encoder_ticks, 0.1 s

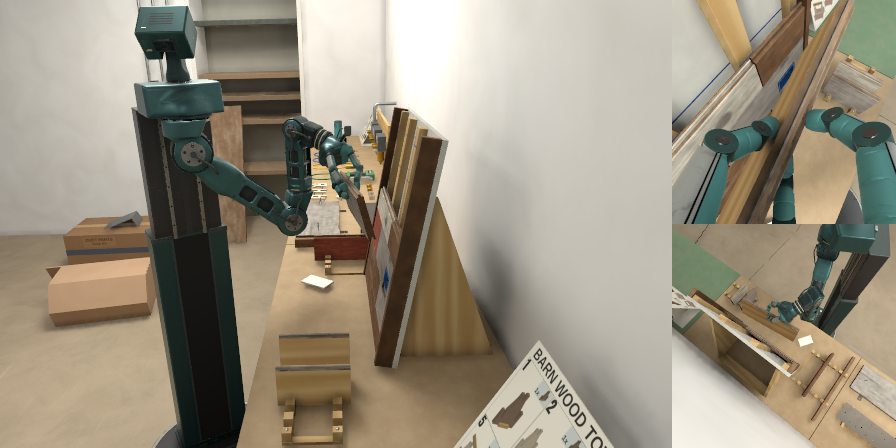R joints -80 43 137 -43 -110 135, 320 348 1230, 73 -2 -69, -31 -90 -30, 30, tips 0 -13 156, 25 14 153, -25 14 154. Torso joints 698. Base. Camera 1419 -310 1589, -82 46 -34, 49 87 -2
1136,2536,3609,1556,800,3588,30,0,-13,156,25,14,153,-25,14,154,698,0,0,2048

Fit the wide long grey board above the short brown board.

1219,2588,3557,1585,818,3615,15,0,24,129,13,7,149,-14,7,150,698,0,0,2048
